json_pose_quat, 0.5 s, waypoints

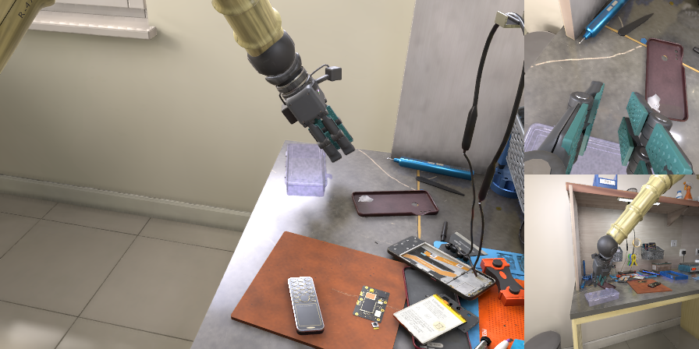R 839 -420 80, 25 -54 -80, -91 -42 0, 29. Camera -14 -713 563, 74 41 -53, 48 -88 0
{"arm": {"position": [0.839, -0.420, 0.080], "rotation": [0.168, 0.801, -0.510, 0.263], "gripper": 0.029}}

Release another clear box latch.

{"arm": {"position": [0.886, -0.415, 0.056], "rotation": [0.026, 0.843, -0.536, 0.046]}}
